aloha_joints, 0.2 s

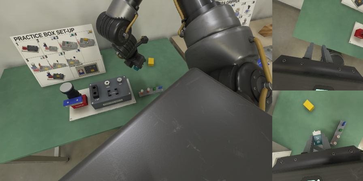R joints 119 24 -136 132 -75 -3 87, 425 -343 171, 10 -43 -89, -98 -19 -2, 25. L joints 109 73 -99 127 -72 -6 -54, 481 401 229, 43 -13 -89, -30 -95 0, 27. Torso joints 760. Head -41 58. Camera 102 -45 621, 39 -35 -85, -66 -75 0
[1.904, 1.275, -1.736, 2.220, -1.260, -0.113, -0.936, 0.25, 2.082, 0.424, -2.366, 2.311, -1.315, -0.045, 1.521, 0.23, 0.760, -0.721, 1.018]

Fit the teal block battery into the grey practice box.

[1.908, 1.273, -1.734, 2.220, -1.263, -0.109, -0.934, 0.25, 2.074, 0.254, -2.288, 2.233, -1.284, 0.172, 1.800, 0.00, 0.758, -0.721, 1.018]
